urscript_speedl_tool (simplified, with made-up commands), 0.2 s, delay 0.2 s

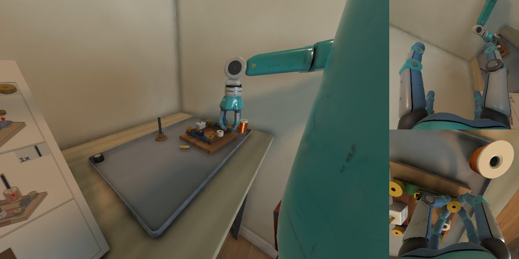R 137 202 478, 0 100 0, 36 0 -93, 20, tips 0 -17 122, 16 0 122, 0 16 122, -17 0 122. L -193 -174 86, 38 7 92, 88 29 -38, 126, tips 0 73 123, 73 0 123, 0 -73 123, -73 0 123. Base. Head -51 24. Camera 251, 0 41 91, 100 0 0

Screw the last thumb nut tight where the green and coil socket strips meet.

right: speedl(in_tool([-0.003, -0.006, 0.006, 0.03, 0.00, 0.03]), a=5)
right: rq_move(247)
right: set_thumb([0.000, 0.000, 0.000])
right: set_index([0.000, 0.000, 0.000])
right: set_middle([0.000, 0.000, 0.000])
right: set_ring([0.000, 0.000, 0.000])
left: speedl(in_tool([0.000, 0.000, 0.000, 0.00, 0.00, 0.00]), a=5)
left: rq_move(0)
left: set_thumb([0.000, 0.000, 0.000])
left: set_index([0.000, 0.000, 0.000])
left: set_middle([0.000, 0.000, 0.000])
left: set_ring([0.000, 0.000, 0.000])
set_base([0.000, 0.000, 0.00])
set_head([0.00, 0.00])
